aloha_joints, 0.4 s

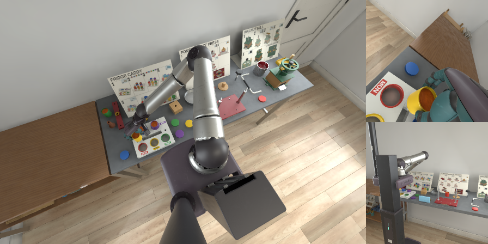R joints 19 78 55 112 -88 16 -4, 372 284 112, 1 0 -100, -2 100 0, 45, tips 15 14 124, 24 74 125, 6 75 125, -10 43 56, -22 42 51. Torso joints 881. Base. Camera -1 130 904, 39 -17 -90, -40 -92 0
[0.326, 1.358, 0.959, 1.951, -1.542, 0.285, -0.070, 0.47, 0.015, 0.014, 0.124, 0.024, 0.074, 0.125, 0.006, 0.075, 0.125, -0.010, 0.043, 0.056, -0.022, 0.042, 0.051, 0.881, 0.000, 0.000, 0.000]

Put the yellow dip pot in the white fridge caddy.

[0.567, 1.396, 0.927, 2.128, -1.456, 0.312, -0.439, 0.31, 0.015, 0.030, 0.122, 0.023, 0.067, 0.124, 0.006, 0.067, 0.123, -0.010, 0.044, 0.056, -0.022, 0.042, 0.051, 0.880, 0.000, 0.000, 0.000]
